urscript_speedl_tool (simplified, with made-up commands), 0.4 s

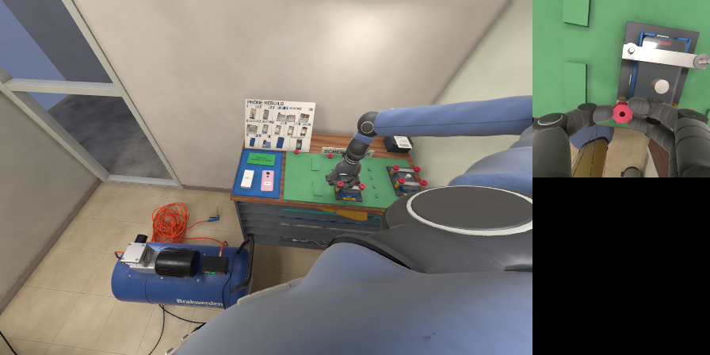R 364 805 577, 0 100 0, 100 0 -3, 19, tips 0 -22 159, 15 18 160, -15 20 160. Base. Head -28 52. Camera 878, 0 79 61, 100 0 0

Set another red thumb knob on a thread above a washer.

speedl(in_tool([0.001, 0.002, 0.002, 0.00, -0.01, 1.28]), a=5)
rq_move(247)
set_thumb([0.000, 0.000, 0.000])
set_index([0.000, 0.000, 0.000])
set_middle([0.000, 0.000, 0.000])
set_base([0.000, 0.000, 0.000])
set_head([0.00, 0.00])
